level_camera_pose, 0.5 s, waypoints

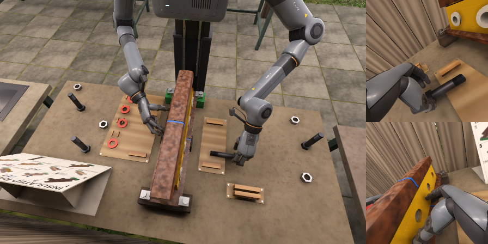R -74 682 415, 86 50 -11, -18 10 -98, 94, tips 17 -10 123, 28 98 126, 6 104 125, -13 40 66. L 224 747 287, -10 99 1, 16 0 99, 41, tips 17 -17 124, 26 -75 125, 6 -74 125, -13 -41 66. Base. Camera 795, 0 86 51, 100 0 0
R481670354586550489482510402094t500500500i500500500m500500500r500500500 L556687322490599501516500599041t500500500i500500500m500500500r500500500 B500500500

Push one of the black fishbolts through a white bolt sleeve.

R484671354586550492485511402080i499490502 L548694323490599501517501598022t500492500i498512500m500512500
